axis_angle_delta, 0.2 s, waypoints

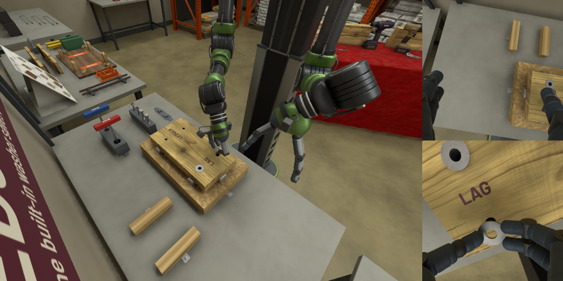R 457 105 939, 0 -1 -100, -34 -94 1, 20, tips 0 -19 129, 12 18 130, -12 19 131. L 509 329 1132, 47 4 -88, 9 -100 0, 126, tips 0 75 145, 12 -73 147, -12 -74 147. Base. Camera 834 429 1525, -49 -47 -73, -71 71 2

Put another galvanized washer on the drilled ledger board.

right position: 0.0 0.3 -0.4; rotation: 0.99 0.13 0.00 0.4; gripper: 0.6; thumb: 0.0 0.3 -0.1; index: 0.0 -0.2 0.0; middle: 0.0 -0.4 -0.1
left position: 0.0 -0.1 0.0; thumb: 0.0 0.0 0.0; index: 0.0 0.0 -0.1; middle: 0.0 0.0 0.0
base: 0.0 0.0 0.0
